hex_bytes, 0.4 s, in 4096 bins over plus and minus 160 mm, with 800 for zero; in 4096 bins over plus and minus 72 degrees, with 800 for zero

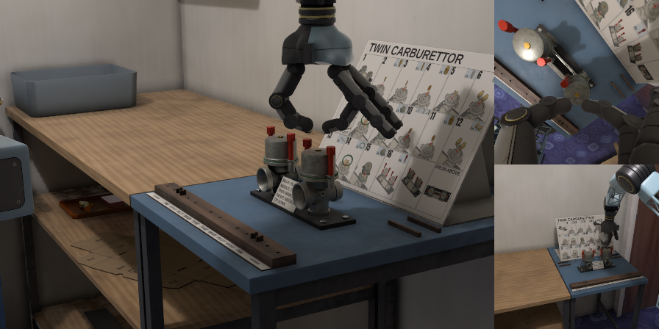R 110 279 1348, 0 100 0, 95 0 -32, 15, tips 0 -20 158, 30 124 157, 0 18 160, -30 123 159. Base. Camera 1232, -1 24 97, 100 3 0

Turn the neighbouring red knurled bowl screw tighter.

7898738108077FD3AFE608008008008008008008008008008008087F2800800800
